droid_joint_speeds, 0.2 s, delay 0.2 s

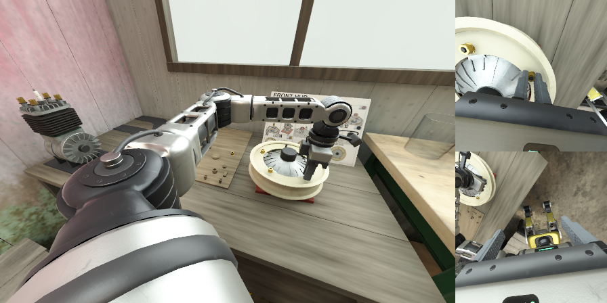R joints 163 -9 -133 54 -7 108 -135, 340 25 488, 0 0 -100, 0 -100 0, 110. L joints 90 49 -88 91 90 -92 -10, 489 259 113, 0 0 -100, -78 -63 0, 13. Torso joints 360. Base. Head 60 35. Camera 85 76 451, 42 71 -57, 86 -51 0

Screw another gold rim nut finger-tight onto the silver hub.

[-0.01, 0.00, 0.00, -0.01, 0.00, 0.00, 0.00, 0.00, -0.03, 0.00, 0.06, -0.02, -0.02, -0.04, -1.98, 1.00, -0.001, 0.000, 0.000, 0.00, 0.00, 0.00]
